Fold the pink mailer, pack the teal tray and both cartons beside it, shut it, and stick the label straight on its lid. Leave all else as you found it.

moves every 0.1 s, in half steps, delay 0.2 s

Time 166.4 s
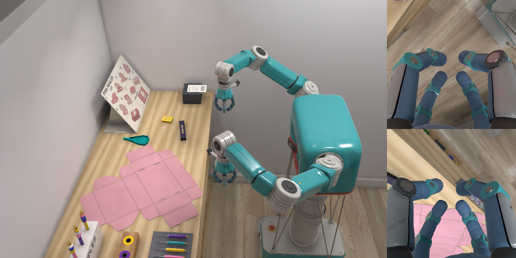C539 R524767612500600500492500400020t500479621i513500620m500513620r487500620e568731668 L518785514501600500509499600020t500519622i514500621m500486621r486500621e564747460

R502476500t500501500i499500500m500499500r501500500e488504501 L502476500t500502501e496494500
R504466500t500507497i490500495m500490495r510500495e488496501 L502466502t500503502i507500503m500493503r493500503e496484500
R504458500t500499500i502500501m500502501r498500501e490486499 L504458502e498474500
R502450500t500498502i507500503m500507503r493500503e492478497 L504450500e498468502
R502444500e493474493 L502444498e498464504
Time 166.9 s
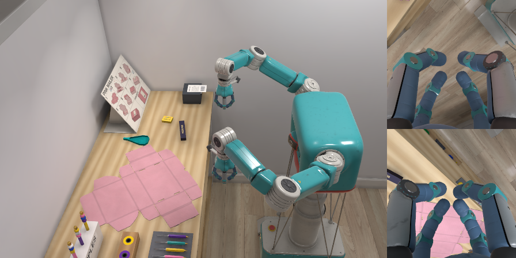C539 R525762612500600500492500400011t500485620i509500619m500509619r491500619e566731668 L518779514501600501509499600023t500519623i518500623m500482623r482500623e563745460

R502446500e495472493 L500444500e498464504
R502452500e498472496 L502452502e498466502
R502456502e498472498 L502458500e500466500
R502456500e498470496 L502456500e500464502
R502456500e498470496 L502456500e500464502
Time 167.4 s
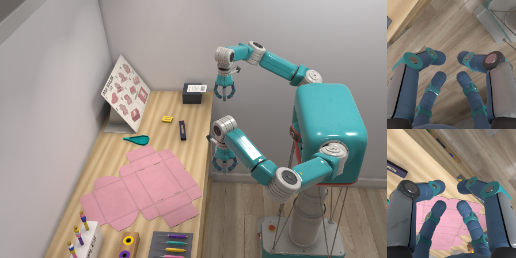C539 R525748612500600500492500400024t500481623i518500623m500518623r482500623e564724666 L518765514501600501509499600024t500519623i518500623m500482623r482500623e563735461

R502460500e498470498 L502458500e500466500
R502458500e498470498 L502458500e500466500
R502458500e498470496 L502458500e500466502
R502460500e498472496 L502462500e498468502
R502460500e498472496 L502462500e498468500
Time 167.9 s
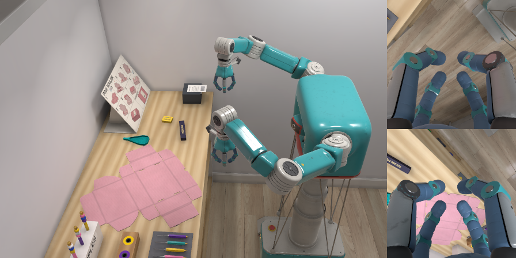C539 R525737612500600500492500400025t500481623i519500623m500519623r481500623e564715665 L518754514500600501509499600024t500519623i518500623m500482623r482500623e563725462

R502458500e498468498 L502456500e498466500
R502456500e500464498 L502454500e498464502
R502458500e500464498 L502458502e498466502
R502460500e500464500 L502460500e498468502
R502462500e500462502 L502462500e498470500
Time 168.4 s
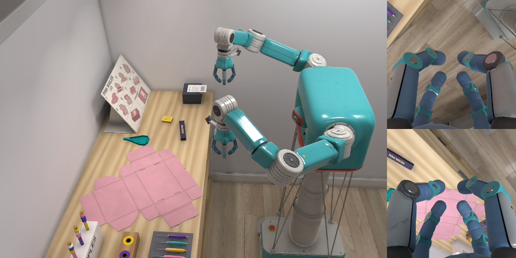C539 R524726612500600500492500400025t500481623i519500623m500519623r481500623e563706664 L518743514500600501509499600024t500519623i518500623m500482623r482500623e562716462

R502468500e500464504 L502468500e498470498
R502478500e498476504 L502478500e498480498
R502490500 Le498496500
hold
hold
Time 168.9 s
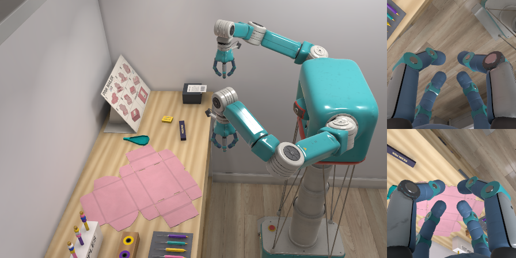C539 R524718612500600500492500400025t500481623i519500623m500519623r481500623e563697665 L518735514500600501509499600024t500519623i518500623m500482623r482500623e562708462

hold
hold
hold
R500498500500502500500
R498506502500504502500
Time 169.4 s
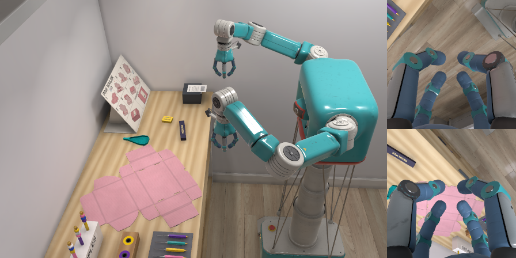C539 R524718612500600500492500400025t500481623i519500623m500519623r481500623e563697665 L518735514501600501509499600024t500519623i518500623m500482623r482500623e562708462

R493518505498510504500
R485528508496516504500e493528513
R479540511496520504500e492540515
R475550511495524507500e492546519
R473560513493530509500e495554525
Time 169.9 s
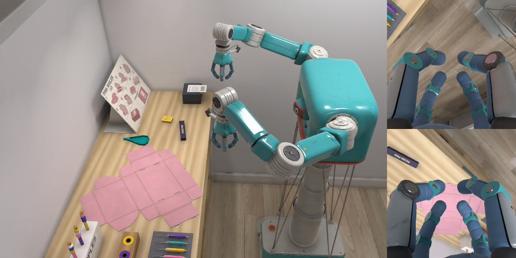C539 R521724613498600498483498401025t500481623i519500623m500519623r481500623e562700666 L518735514500600501509499600024t500519623i518500623m500482623r482500623e562708462

R472568515491534511500e497560529
R470576520491538511500e500572530
R470580522487542512500e502578530
R473586523486546514500e510584533
R475588527484550516500e516590536
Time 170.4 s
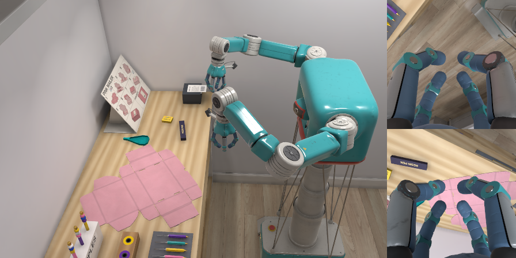C539 R513743618488599493454488412025t500481623i519500623m500519623r481500623e561716673 L518735514500600501509499600024t500519623i518500623m500482623r482500623e562708462

R479586529482550516500e525590537
R484588532480552516500e532594536
R488586536476554517500e541594537
R495580539474554517500e549592537
R499574540474554519500e556590534
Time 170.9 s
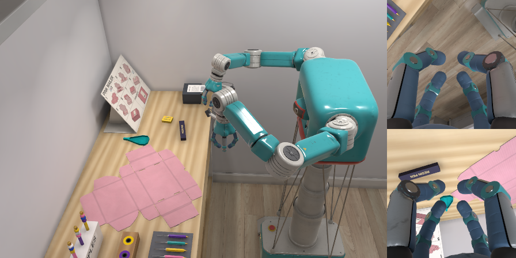C539 R506768625468594486422466448025t500481623i519500623m500519623r481500623e566741683 L518735514501600501509499600024t500519623i518500623m500482623r482500623e562708462

R505566544474554519500e564584531
R512562547472554519500e572580530
R518552546472550519500
R524544548472548519500
R526534547472544521500
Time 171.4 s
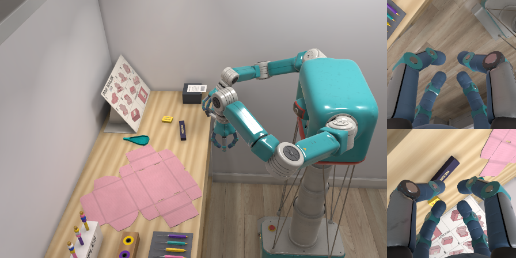C539 R506788637445582485417445503025t500481623i519500623m500519623r481500623e583764692 L518735514501600501509499600024t500519623i518500623m500482623r482500623e562708462

R530528547474540521500
R533522544476536519500e578542515
R535516540478534519500e572532514
R534508536480530518500e568526512
R532504532484524516500e563522509
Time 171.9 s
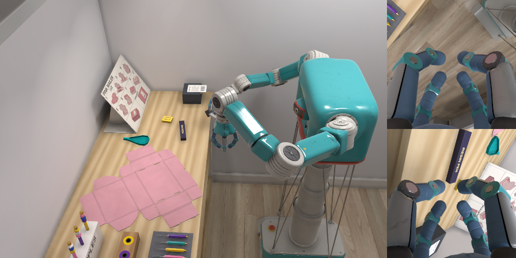C539 R513796651426567492438438548025t500481623i519500623m500519623r481500623e605780698 L518735514501600501509499600024t500519623i518500623m500482623r482500623e562708462

R530502529486520514500e555516506
R527500523487516512500e549512504
R522498520491512509500e541510503
R518496514493510507500e530508500
R513496511495508507500e520504502
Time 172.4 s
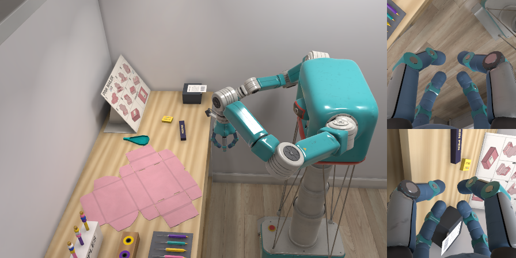C539 R520798659417556499458439568025t500481623i519500623m500519623r481500623e621785700 L518735514501600501509499600024t500519623i518500623m500482623r482500623e562708462

Re510502501
hold
hold
hold
R502498500e506516483
Re513538460
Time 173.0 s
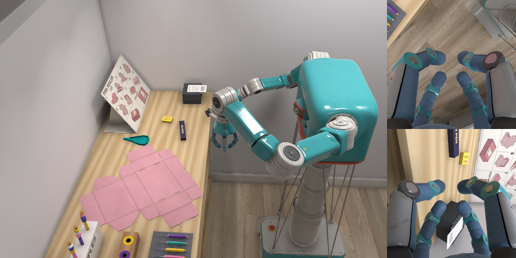C539 R522797661415553501463440571025t500481623i519500623m500519623r481500623e626786700 L518735514501600501509499600024t500519623i518500623m500482623r482500623e562708462

Re516546444
Re515544438
Re511542436
Re508540435
Re506534431
